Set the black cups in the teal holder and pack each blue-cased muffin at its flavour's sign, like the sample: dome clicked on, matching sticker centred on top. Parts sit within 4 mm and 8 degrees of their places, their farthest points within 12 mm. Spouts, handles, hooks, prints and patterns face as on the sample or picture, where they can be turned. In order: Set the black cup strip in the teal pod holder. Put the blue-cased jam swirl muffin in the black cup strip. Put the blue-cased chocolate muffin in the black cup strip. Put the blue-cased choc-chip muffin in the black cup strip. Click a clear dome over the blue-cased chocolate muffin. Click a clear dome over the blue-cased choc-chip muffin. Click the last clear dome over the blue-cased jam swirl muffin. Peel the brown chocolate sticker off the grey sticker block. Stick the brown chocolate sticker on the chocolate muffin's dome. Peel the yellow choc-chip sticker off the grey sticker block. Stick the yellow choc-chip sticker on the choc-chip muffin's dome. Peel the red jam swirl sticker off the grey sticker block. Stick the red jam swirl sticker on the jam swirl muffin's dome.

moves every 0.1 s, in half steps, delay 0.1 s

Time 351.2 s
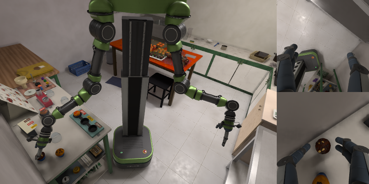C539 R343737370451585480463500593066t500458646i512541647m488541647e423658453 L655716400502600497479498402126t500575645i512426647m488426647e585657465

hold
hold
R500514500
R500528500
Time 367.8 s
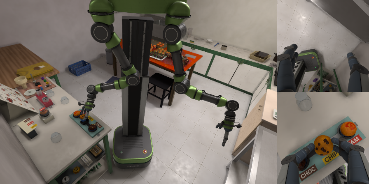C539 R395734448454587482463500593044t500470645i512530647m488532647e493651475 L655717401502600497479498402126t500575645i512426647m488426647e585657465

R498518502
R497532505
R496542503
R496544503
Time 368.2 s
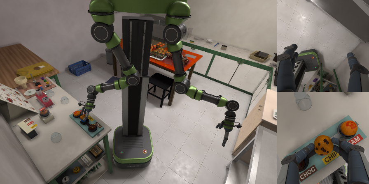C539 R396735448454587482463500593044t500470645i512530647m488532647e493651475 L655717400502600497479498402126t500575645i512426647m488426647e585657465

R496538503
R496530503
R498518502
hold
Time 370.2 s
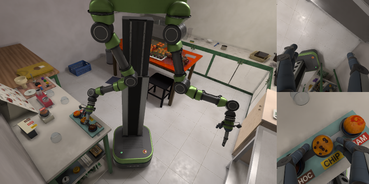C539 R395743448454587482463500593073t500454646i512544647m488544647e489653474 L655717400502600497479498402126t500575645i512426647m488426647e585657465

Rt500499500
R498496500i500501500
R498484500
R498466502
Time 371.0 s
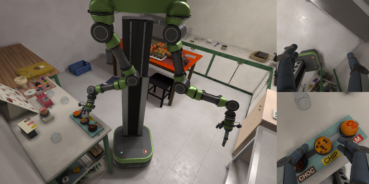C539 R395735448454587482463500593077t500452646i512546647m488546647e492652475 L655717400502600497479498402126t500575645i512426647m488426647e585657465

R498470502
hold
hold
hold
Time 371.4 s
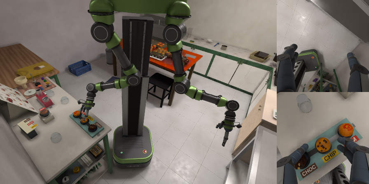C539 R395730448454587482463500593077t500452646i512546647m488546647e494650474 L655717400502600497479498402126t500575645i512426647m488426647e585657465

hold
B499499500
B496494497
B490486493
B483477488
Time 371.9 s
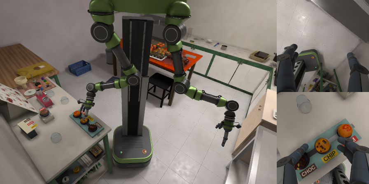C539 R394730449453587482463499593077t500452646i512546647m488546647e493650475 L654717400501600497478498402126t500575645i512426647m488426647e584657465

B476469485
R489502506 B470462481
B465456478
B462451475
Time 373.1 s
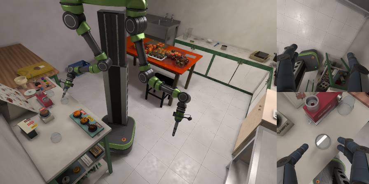C539 R329730517451587492483500598077t500452646i512546647m488546647e434650520 L573716416501600497459498409126t500575645i512426647m488426647e521657492

B478471485
B484479489
B491488494
hold
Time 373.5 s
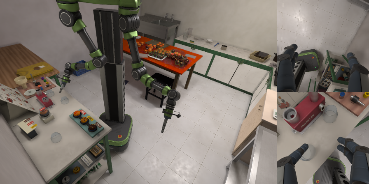C539 R318730532451587493486500599077t500452646i512546647m488546647e421650532 L558716422501600497456498410126t500575645i512426647m488426647e507657500

hold
hold
hold
hold
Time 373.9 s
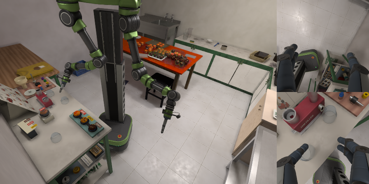C539 R318730531450587494487500599077t500452646i512546647m488546647e420650533 L558717421501600497456498410126t500575645i512426647m488426647e506657501

hold
hold
hold
hold
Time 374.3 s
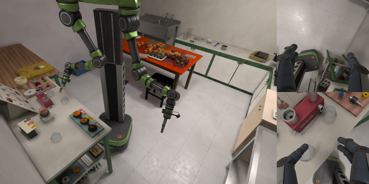C539 R317730532451587494487500599077t500452646i512546647m488546647e420650532 L558716421501600497456498410126t500575645i512426647m488426647e506657501

R482500504500494500500
R458500509500486500500 L499498503
R423502515499472503500
R399506520499462503500
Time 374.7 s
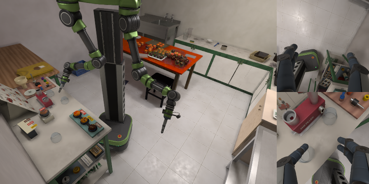C539 R315730532451587492483499598077t500452646i512546647m488546647e418652533 L558717421501600497456498410126t500575645i512426647m488426647e506657501

R380510522499456503500
R371514522498452501500
R373522521498452501500
R381526519498454501500
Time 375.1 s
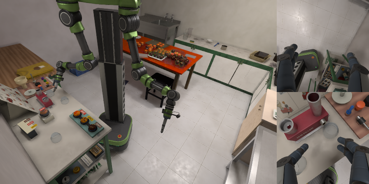C539 R296732534453586480460500592077t500452646i512546647m488546647e398660537 L558716421501600497456498410126t500575645i512426647m488426647e506658501

R404530517498462501500
R429528514499470503500
R460520508
hold
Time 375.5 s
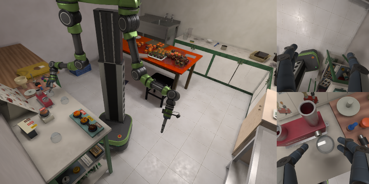C539 R281737536457585469442500581077t500452646i512546647m488546647e375664544 L558716421501600497456498410126t500575645i512426647m488426647e506657501

hold
hold
hold
hold
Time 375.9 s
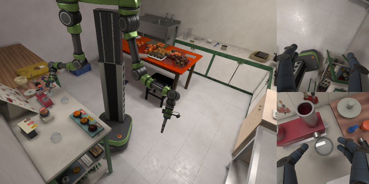C539 R280737537457585469440499580077t500452646i512546647m488546647e372664545 L558716421501600497456498410126t500575645i512426647m488426647e506657501

R498516505
R499534507
R499554507
R500562504
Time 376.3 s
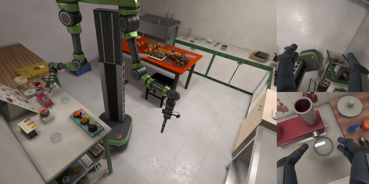C539 R280740537457585469440499580077t500452646i512546647m488546647e371664546 L558716421501600497456498410126t500575645i512426647m488426647e506657501

R502558504
R501548502
R499530503
R501516502
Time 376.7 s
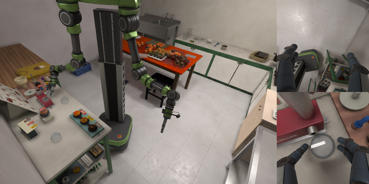C539 R280749537457585469440499580077t500452646i512546647m488546647e367664547 L558716421501600497456498410126t500575645i512426647m488426647e506657501

hold
hold
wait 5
Rt500508500i500491500m500492500
Rt500512500i500488500m500488500
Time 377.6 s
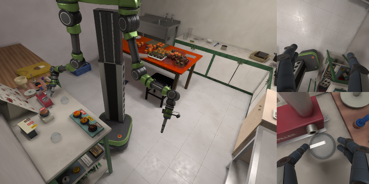C539 R280750537457585469440499580077t500452646i512546647m488546647e366664547 L558716421501600497456498410126t500575645i512426647m488426647e506657501

Rt500512500i500488500m500488500
Rt500501500i500501500m500499500
R501500502t500503500i500501500m500496500
Rt500506499i500499499m500495499
hold
Rt500508499i500495500m500492499
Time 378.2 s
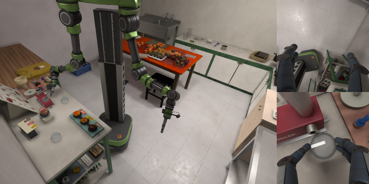C539 R280750537457585469440499580064t500459646i512539646m488541647e367664547 L558716421501600497456498410126t500575645i512426647m488426647e506657501

Rt500508499i500494500m500490499
hold
hold
hold
R505482506
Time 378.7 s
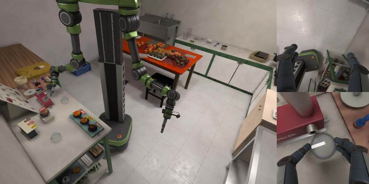C539 R280750537457585469440499580062t500460645i512537646m488540647e367664547 L558716421501600497456498410126t500575645i512426647m488426647e506657501

R513464509499498498500
R525446510499496498500
R536434505500492500500
R552422488500486500500
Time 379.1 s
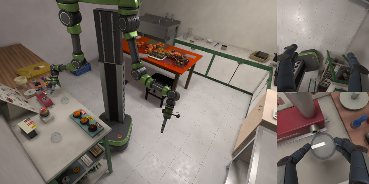C539 R282745538458585468439500579062t500460645i512537647m488540646e369664546 L558716421501600497456498410126t500575645i512426647m488426647e506657501

R566414466500478500500
R579420438500468500500
R584434416500458500500
R585452395499456498500
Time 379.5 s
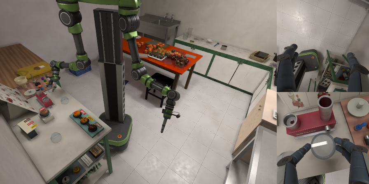C539 R293732532462585464430499571062t500460645i512537647m488540646e380664543 L558716421501600497456498410126t500575645i512426647m488426647e506657501

R582466385497456499500
R580476380497460499500
R578482376497462499500
R577486374498464501500
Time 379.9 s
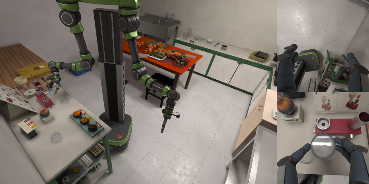C539 R305727516471585457417499555062t500460645i512537647m488540646e390662543 L558717421501600497456498410126t500575645i512426647m488426647e506657501

R579490373497466499500
R580492375497468499500
R582494374497468499500
R583494376497470499500
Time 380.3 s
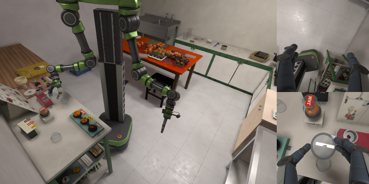C539 R319725493480585452407500537062t500460645i512537647m488540646e394661550 L558716421501600497456498410126t500575645i512426647m488426647e506657501

R585496377497472499500
R589496380497472499500
R592498383497474499500
R596498385497474499500
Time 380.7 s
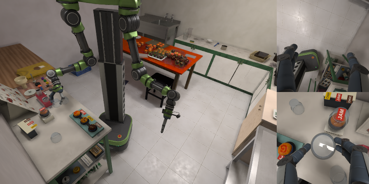C539 R333724474488585449402499522062t500460645i512537647m488540646e391661557 L558716421501600497456498410126t500575645i512426647m488426647e506657501

R601498387497476499500
R606498394499478498500
R611498398499480498500
R616500404499482498500
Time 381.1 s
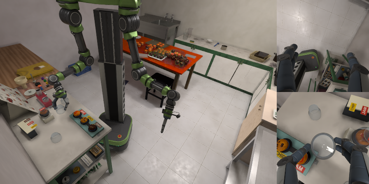C539 R347724458494585448401499510062t500460645i512537647m488540646e383662558 L558716421501600497456498410126t500575645i512426647m488426647e506657501

R621500411497482499500
R628500419497484499500
R634500427497484499500
R638502436499486498500
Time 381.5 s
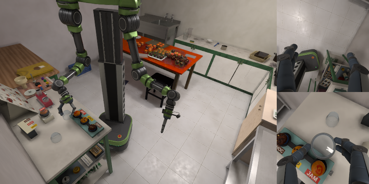C539 R369724442500585448400499500062t500460645i512537647m488540646e377663554 L558716421501600497456498410126t500575645i512426647m488426647e506657501

R640504446499486498500
R643506456499488498500
R646510466499490498500
R643514478499492498500
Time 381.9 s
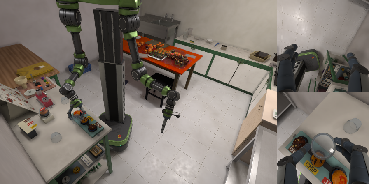C539 R391725433503585448400499492062t500460645i512537647m488540646e374664548 L558717421501600497456498410126t500575645i512426647m488426647e506657501

R634522489499492498500
R607528496
R577532499
R543524502
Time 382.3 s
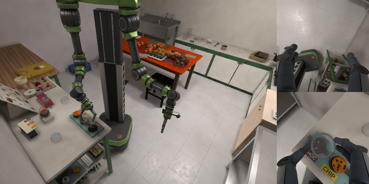C539 R411728431505585448401499489062t500460645i512537647m488540646e374664542 L558717421501600497456498410126t500575645i512426647m488426647e506658501

hold
hold
hold
hold
R503516501
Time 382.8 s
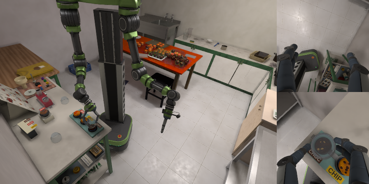C539 R415731431506585448401500488062t500460645i512537647m488540646e375664540 L558716421501600497456498410126t500575645i512426647m488426647e506658501

R504534500
R504550500
R503556501
R499550503
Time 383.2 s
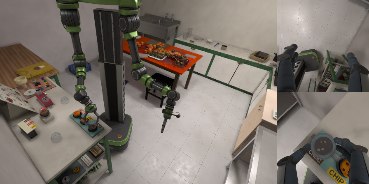C539 R416735431506585448401500488062t500459645i512537647m488540646e375664539 L558717421501600497456498410126t500575645i512426647m488426647e506658501

R499540503
R498528501
R498520501
R498518501
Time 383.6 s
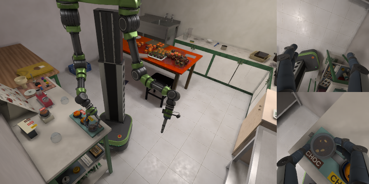C539 R416742431506585448401500488063t500459645i512537647m488541646e376663536 L558717421501600497456498410126t500575645i512426647m488426647e506658501

R497520504
hold
R498518501
hold
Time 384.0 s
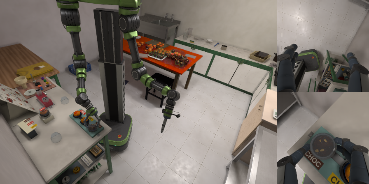C539 R416743431506585447401500488064t500458645i512538646m488541646e376663536 L558716422501600497456498410126t500575645i512426647m488426647e506657501

hold
hold
R496506502
R496498502
R496496502
